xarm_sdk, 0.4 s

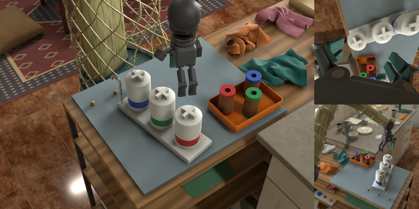R 761 -568 1071, 0 0 -100, -72 70 0, 112. Camera 1243 -1318 1940, -41 53 -74, 81 59 -2
arm.set_servo_cartesian([760.5, -567.6, 1071.0, -179.9, 0.1, -134.2])
arm.set_gripper_position(848)

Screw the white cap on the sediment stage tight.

arm.set_servo_cartesian([745.9, -559.8, 1079.3, -180.5, -0.3, -126.2])
arm.set_gripper_position(846)
